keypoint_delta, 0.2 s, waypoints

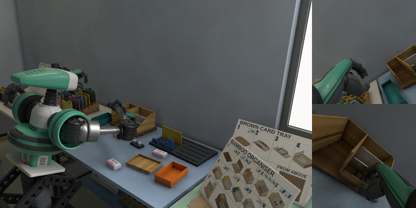R -174 792 1775, 5 100 5, 72 -7 69, 18, tips 15 30 124, 24 63 125, 7 63 125, -10 41 66, -21 40 59. L -485 507 1850, 32 87 37, -58 49 -65, 19, tips 15 -30 125, 23 -63 126, 7 -64 125, -10 -41 65, -22 -39 60. Base. Camera 1605, 0 33 94, 100 -1 0

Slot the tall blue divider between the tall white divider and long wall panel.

R500491499497501497504501503t500501500i500500500m500499500r500500500l500499500 L500500500498502497503498503t500500500i500500499m500500500r500500500l500500500 B500500500
